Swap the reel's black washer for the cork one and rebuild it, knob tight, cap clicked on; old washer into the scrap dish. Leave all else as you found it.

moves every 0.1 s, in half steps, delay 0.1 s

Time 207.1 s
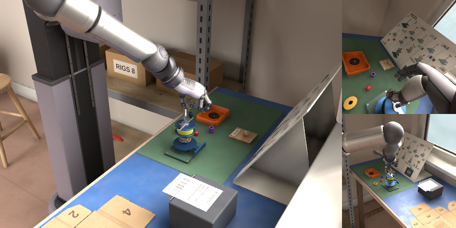C531 R513633479504596527598501482032t513518605i520563606m505562606r492534555e435546444

R527532535485510503500t500501499i500497499m500498499
R526532533485508503500t501508499i500493499m500494499r500500499
R526534533487508502500t500500501i500499500m500499500r500500501
R526534533487508502500t500505500i500498500m500498500r500500499
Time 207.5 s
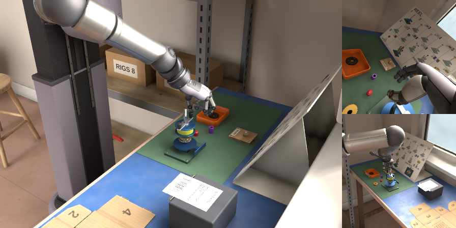C531 R518639484503598519597501476025t513520604i520558605m505558605r492534555e444552445

R526534533487508502500t499498501i500502501m500501501r500500501
R526534533486508505500t500499500
R526534533486508505500i500501500
R524534532486510505500e553532531
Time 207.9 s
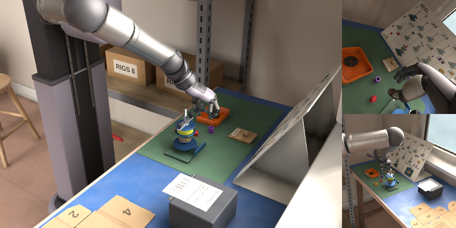C531 R522645489502599511596501472023t513522605i520558606m505558605r492534555e453556449

R524534532487510502500e553534534
R520536530487508502500e547536533
R519534528487506502500e548528537
R515526521491506501500e531522527
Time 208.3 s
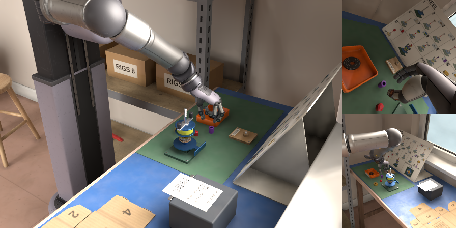C531 R526650493501600504594501467025t513520604i520558605m505558605r492534556e462561455

hold
hold
hold
hold
